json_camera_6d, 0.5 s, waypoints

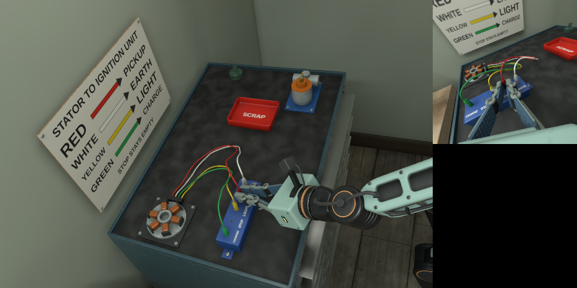R 67 114 859, -59 2 80, 58 -68 45, 9. Camera 1742, -20 -65 -74
{"arm": {"position": [0.067, 0.114, 0.859], "rotation": [-0.554, -0.737, -0.387, 0.584, -0.675, 0.451], "gripper": 0.009}}

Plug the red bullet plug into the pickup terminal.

{"arm": {"position": [0.068, 0.118, 0.864], "rotation": [-0.566, -0.734, -0.376, 0.582, -0.679, 0.448], "gripper": 0.000}}
